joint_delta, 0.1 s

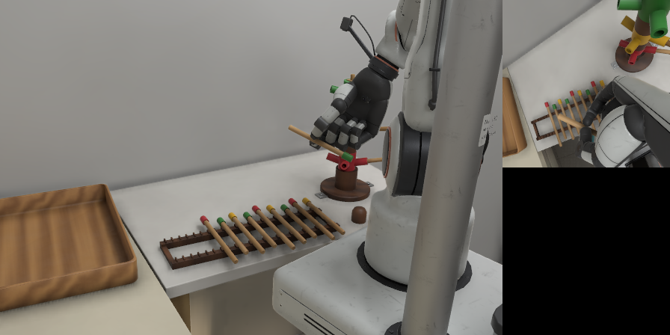R joints 48 4 128 13 73 -16, 403 -126 210, 1 88 -48, 44 -44 -78, 0, tips 25 54 155, 27 78 157, 9 64 90, -14 61 80, -31 59 73. Torso joints 539. Base. Camera -327 658 617, 70 -59 -40, -64 -77 2

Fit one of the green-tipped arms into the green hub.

R547504478472559589500t502510495i501491495m500500500r500500500l501500500 B500500500
